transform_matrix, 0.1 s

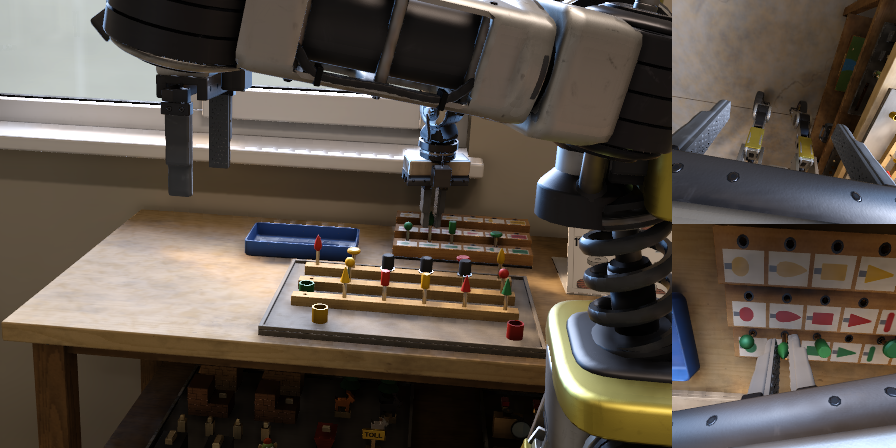R 207 -691 68, 3 -9 -100, -95 -32 0, 11. L 399 64 314, 0 0 -100, 0 -100 0, 110. Base. Camera 148 847 502, 14 -95 -28, -99 -16 4
right matrix: 0.317 -0.948 0.032 0.207 -0.944 -0.319 -0.089 -0.691 0.094 -0.002 -0.996 0.068; gripper: 0.011
left matrix: 1.000 0.000 0.000 0.399 0.000 -1.000 0.000 0.064 0.000 0.000 -1.000 0.314; gripper: 0.110
base: 0.000 0.000 0.000

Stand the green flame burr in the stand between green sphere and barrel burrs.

right matrix: 0.317 -0.948 0.032 0.207 -0.944 -0.319 -0.089 -0.691 0.095 -0.002 -0.996 0.063; gripper: 0.007
